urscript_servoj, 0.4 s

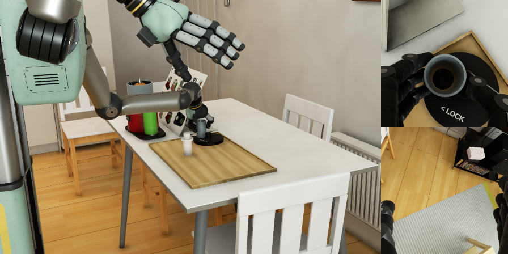R joints 161 -6 97 137 68 17 -168, 393 -461 528, 67 2 -74, 44 -81 38, 126, tips 0 -75 145, 23 74 147, 0 74 147, -23 74 147. L joints 13 19 10 77 40 -65 107, 555 627 74, 23 57 -79, 93 -38 0, 39, tips 0 29 146, 23 -22 147, 0 -28 147, -23 -23 147. Torso joints 809. Base. Camera 238 -1326 680, 13 95 -30, 99 -15 -5
servoj([2.8020, -0.1035, 1.6901, 2.3894, 1.1797, 0.2952, -2.9260]) # right
rq_move(0) # right
set_thumb([0.000, -0.075, 0.145]) # right
set_index([0.023, 0.074, 0.147]) # right
set_middle([0.000, 0.074, 0.147]) # right
set_ring([-0.023, 0.074, 0.147]) # right
servoj([0.2234, 0.3293, 0.1683, 1.3380, 0.6938, -1.1339, 1.8661]) # left
rq_move(176) # left
set_thumb([0.000, 0.029, 0.146]) # left
set_index([0.023, -0.022, 0.147]) # left
set_middle([0.000, -0.028, 0.147]) # left
set_ring([-0.023, -0.023, 0.147]) # left
set_torso([0.809])
set_base([0.000, 0.000, 0.0000])

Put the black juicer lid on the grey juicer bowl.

servoj([2.8023, -0.1027, 1.6894, 2.3895, 1.1797, 0.2956, -2.9269]) # right
servoj([0.2227, 0.3433, 0.1575, 1.3652, 0.7162, -1.1661, 1.8505]) # left
rq_move(211) # left
set_thumb([0.000, 0.007, 0.138]) # left
set_index([0.023, -0.012, 0.144]) # left
set_middle([0.000, -0.009, 0.143]) # left
set_ring([-0.023, -0.010, 0.143]) # left
set_base([0.000, 0.000, -0.0001])
